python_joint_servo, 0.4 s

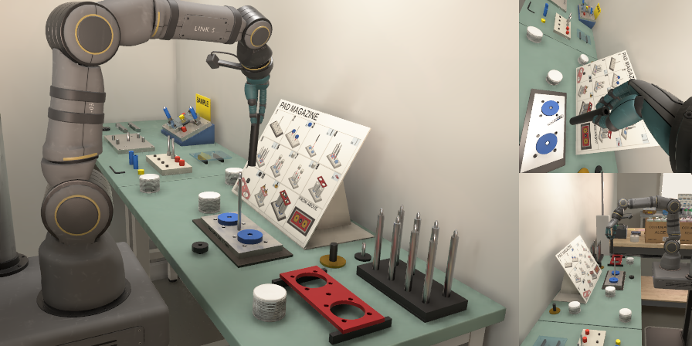R joints 10 -2 21 96 26 58 -46, 452 157 1131, 0 -1 -100, 66 75 0, 10, tips 13 26 104, 21 47 105, 5 49 106. Torso joints 525. Base. Camera -48 -817 1340, 45 85 -29, 89 -46 3
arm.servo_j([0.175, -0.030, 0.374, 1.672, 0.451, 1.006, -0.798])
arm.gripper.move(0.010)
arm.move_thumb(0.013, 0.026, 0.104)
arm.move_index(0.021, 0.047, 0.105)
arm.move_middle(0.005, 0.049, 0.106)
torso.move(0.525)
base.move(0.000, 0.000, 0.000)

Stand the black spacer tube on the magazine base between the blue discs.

arm.servo_j([0.145, -0.074, 0.395, 1.728, 0.480, 1.007, -0.813])
arm.gripper.move(0.000)
arm.move_thumb(0.014, 0.034, 0.102)
arm.move_index(0.019, 0.043, 0.104)
arm.move_middle(0.005, 0.045, 0.104)
